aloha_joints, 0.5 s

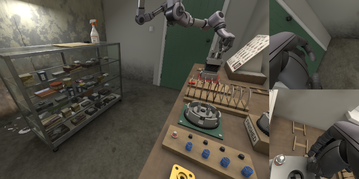R joints -2 6 87 -31 -79 85, 396 -411 1032, -1 0 -100, 18 -98 0, 10, tips 13 33 125, 21 59 127, 5 56 125, -12 43 56, -28 39 51. L joints -5 14 126 10 -83 8, 430 315 1196, 0 0 -100, -100 0 0, 13, tips 15 -27 109, 23 -66 110, 5 -43 74, -11 -40 66, -27 -37 59. Torso joints 772. Base. Camera -475 -995 1143, 30 84 -46, 94 -33 1
[-0.094, 0.245, 2.200, 0.181, -1.450, 0.148, 0.14, 0.015, -0.027, 0.109, 0.023, -0.066, 0.110, 0.005, -0.043, 0.074, -0.011, -0.040, 0.066, -0.027, -0.037, 0.059, -0.042, 0.098, 1.510, -0.547, -1.382, 1.480, 0.10, 0.013, 0.033, 0.125, 0.021, 0.059, 0.127, 0.005, 0.056, 0.125, -0.012, 0.043, 0.056, -0.028, 0.039, 0.051, 0.772, 0.000, 0.000, 0.000]

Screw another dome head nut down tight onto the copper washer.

[-0.094, 0.244, 2.201, 0.181, -1.450, 0.148, 0.14, 0.015, -0.027, 0.108, 0.023, -0.066, 0.110, 0.005, -0.043, 0.074, -0.012, -0.040, 0.065, -0.027, -0.038, 0.059, -0.187, 0.196, 1.655, -0.341, -1.071, 0.999, 0.29, 0.014, 0.026, 0.124, 0.022, 0.068, 0.126, 0.005, 0.068, 0.125, -0.012, 0.040, 0.063, -0.027, 0.037, 0.056, 0.772, 0.000, 0.000, 0.000]
